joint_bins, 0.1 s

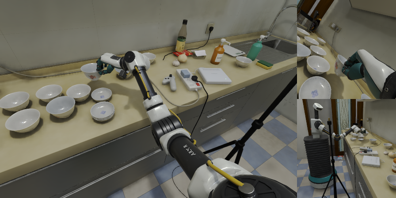R joints 53 22 74 63 -60 -38, 735 -270 1001, 53 35 -77, 65 41 64, 0, tips 18 40 123, 21 53 126, 4 51 124, -12 53 121, -28 49 110. Torso joints 277. Base. Head -38 37. Camera 107 -58 1383, 57 -49 -66, -61 -79 5

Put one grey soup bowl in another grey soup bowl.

130 125 133 132 119 128 0 128 128 128 128 128 128 128 128 128 128 128 128 128 128 128 128 128 128 128 128 128
